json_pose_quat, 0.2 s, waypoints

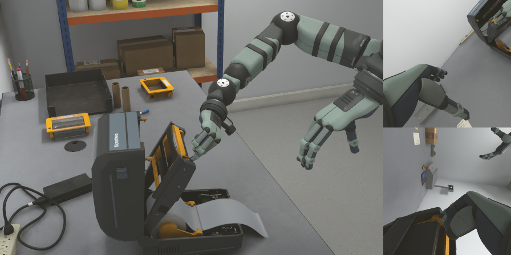R 627 -150 284, 76 24 -60, -5 95 32, 0, tips 18 37 67, 15 38 104, 5 37 63, -8 33 56. L 470 127 432, 0 0 -100, -100 0 0, 81, tips 13 10 103, 18 -89 104, 3 -89 105, -11 -90 102. Camera 878 685 844, -25 -84 -48, -96 29 -1
{"right": {"position": [0.627, -0.150, 0.284], "rotation": [0.417, 0.044, 0.894, 0.156], "gripper": 0.000, "thumb": [0.018, 0.037, 0.067], "index": [0.015, 0.038, 0.104], "middle": [0.005, 0.037, 0.063], "ring": [-0.008, 0.033, 0.056]}, "left": {"position": [0.470, 0.127, 0.432], "rotation": [0.000, -0.707, 0.707, 0.001], "gripper": 0.081, "thumb": [0.013, 0.010, 0.103], "index": [0.018, -0.089, 0.104], "middle": [0.003, -0.089, 0.105], "ring": [-0.011, -0.090, 0.102]}}

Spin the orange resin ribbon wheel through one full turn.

{"right": {"position": [0.630, -0.151, 0.282], "rotation": [0.417, 0.045, 0.895, 0.154], "index": [0.015, 0.040, 0.105], "middle": [0.005, 0.036, 0.063]}, "left": {"position": [0.471, 0.127, 0.431]}}
